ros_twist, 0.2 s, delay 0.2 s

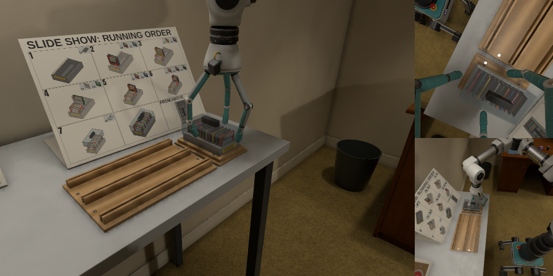R 544 -220 61, 3 0 -100, 100 -5 3, 102, tips 0 -55 199, 50 28 199, -52 29 199. Base. Camera 153 262 350, 60 -67 -45, -75 -67 0

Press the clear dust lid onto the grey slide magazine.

twist: {linear: {x: 0.001, y: 0.006, z: 0.140}, angular: {x: 0.07, y: 0.01, z: 0.00}}
gripper: {position: 0.101}
thumb: {thumb_x: 0.000, thumb_y: 0.000, thumb_z: 0.000}
index: {index_x: 0.000, index_y: 0.000, index_z: 0.000}
middle: {middle_x: 0.000, middle_y: 0.000, middle_z: 0.000}
cmd_vel: {linear: {x: 0.000, y: 0.000}, angular: {z: 0.00}}
